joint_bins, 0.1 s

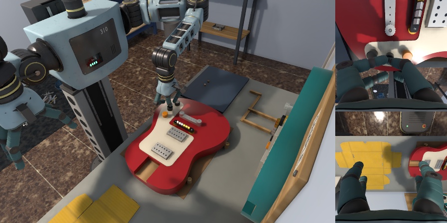R joints -1 108 28 114 -61 106 122, 351 -363 320, 0 0 -100, 0 100 0, 112, tips 19 -66 131, 19 66 131, -19 66 131, -19 -66 131. L joints 94 37 -103 123 -94 79 -5, 357 79 78, 1 0 -100, -1 -100 0, 0, tips 2 -7 129, 19 -13 106, -19 -13 106, -19 13 106. Torso joints 681. Base. Camera 776 -414 684, -47 53 -71, 80 60 -7

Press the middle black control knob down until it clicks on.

128 128 128 128 128 128 128 255 128 128 128 128 128 128 128 128 128 128 128 128 129 128 129 129 130 129 128 0 128 129 128 128 128 128 128 128 128 128 128 128 128 128 128 128
